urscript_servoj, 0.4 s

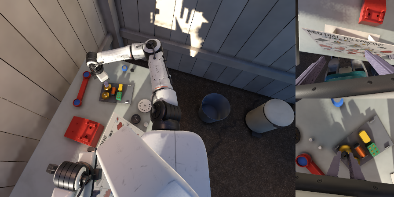R joints 40 82 -52 89 -96 78 -33, 392 -535 73, 0 0 -100, -63 77 0, 24. L joints 111 8 -82 106 -67 94 -80, 303 -32 318, 0 0 -100, 0 -100 0, 128. Torso joints 390. Base. Camera 103 -60 1058, 2 -36 -93, -100 -3 -1
servoj([0.7016, 1.4238, -0.9124, 1.5546, -1.6821, 1.3670, -0.5837]) # right
rq_move(208) # right
servoj([1.9425, 0.1402, -1.4391, 1.8515, -1.1652, 1.6366, -1.3919]) # left
rq_move(0) # left
set_torso([0.390])
set_base([0.000, 0.000, 0.0000])

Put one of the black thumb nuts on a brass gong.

servoj([0.6910, 1.4178, -0.9188, 1.5525, -1.6873, 1.3480, -0.5867]) # right
rq_move(255) # right
set_base([0.000, 0.000, 0.0003])
